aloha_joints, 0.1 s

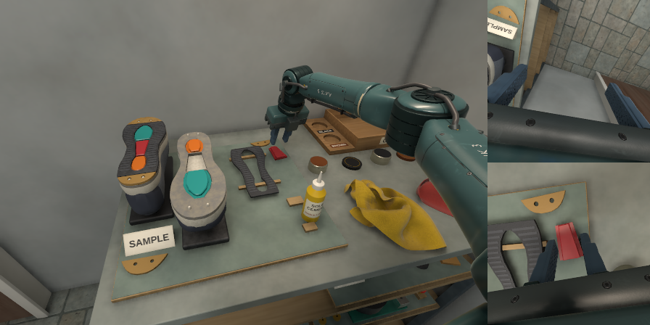R joints 89 34 -97 44 -87 69 11, 670 -344 66, 26 2 -97, 1 -100 -1, 33. L joints -35 135 47 93 126 -90 34, 451 284 292, 0 0 -100, 0 100 0, 110. Torso joints 378. Base. Head -19 38. Camera 111 -29 468, 74 -26 -62, -33 -94 0
[-0.603, 2.363, 0.821, 1.620, 2.198, -1.579, 0.589, 1.00, 1.552, 0.586, -1.688, 0.777, -1.526, 1.209, 0.191, 0.30, 0.378, 0.000, 0.000, 0.000, -0.340, 0.664]

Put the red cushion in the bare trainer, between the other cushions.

[-0.603, 2.363, 0.821, 1.620, 2.198, -1.579, 0.589, 1.00, 1.548, 0.584, -1.688, 0.774, -1.526, 1.206, 0.190, 0.30, 0.378, 0.000, 0.000, 0.000, -0.339, 0.664]
